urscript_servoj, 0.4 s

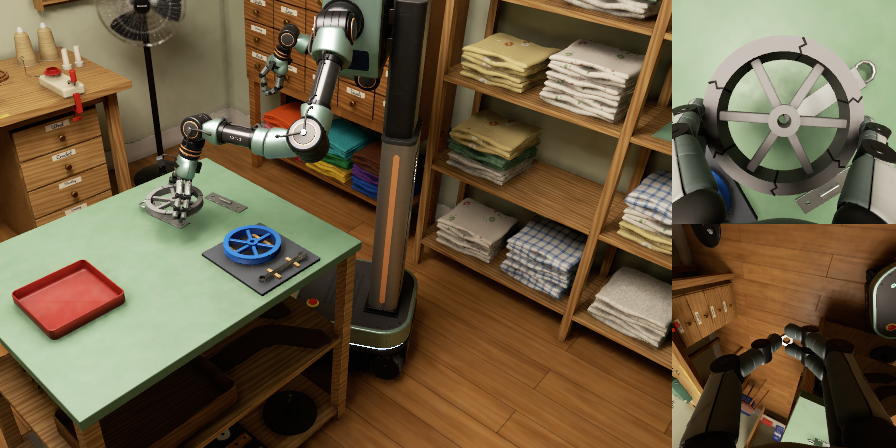R joints -7 11 125 9 -95 -156, 441 -271 138, 37 -1 -93, -88 30 -36, 2, tips 0 -11 145, 12 9 147, -12 8 146. L joints -6 48 100 34 -75 132, 464 501 101, 30 19 -94, 54 -84 0, 126, tips 0 87 138, 12 -86 139, -12 -86 139. Torso joints 786. Base. Camera -304 1920 1087, 17 -81 -56, -97 -23 4
servoj([-0.1307, 0.1956, 2.1807, 0.1624, -1.6564, -2.7293]) # right
rq_move(251) # right
set_thumb([0.000, -0.011, 0.145]) # right
set_index([0.012, 0.009, 0.147]) # right
set_middle([-0.012, 0.008, 0.146]) # right
servoj([-0.1067, 0.8326, 1.7440, 0.5906, -1.3050, 2.3031]) # left
rq_move(0) # left
set_thumb([0.000, 0.087, 0.138]) # left
set_index([0.012, -0.086, 0.139]) # left
set_middle([-0.012, -0.086, 0.139]) # left
set_torso([0.786])
set_base([0.000, 0.000, 0.0000])

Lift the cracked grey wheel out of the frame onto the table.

servoj([-0.1303, 0.1964, 2.1800, 0.1631, -1.6562, -2.7289]) # right
rq_move(255) # right
set_thumb([0.000, -0.006, 0.143]) # right
set_index([0.012, 0.006, 0.146]) # right
set_middle([-0.012, 0.003, 0.144]) # right
servoj([-0.1075, 1.0370, 1.5156, 0.7681, -1.1942, 2.4550]) # left
set_thumb([0.000, 0.070, 0.146]) # left
set_index([0.012, -0.075, 0.144]) # left
set_middle([-0.012, -0.074, 0.145]) # left
set_base([0.000, 0.000, -0.0002])
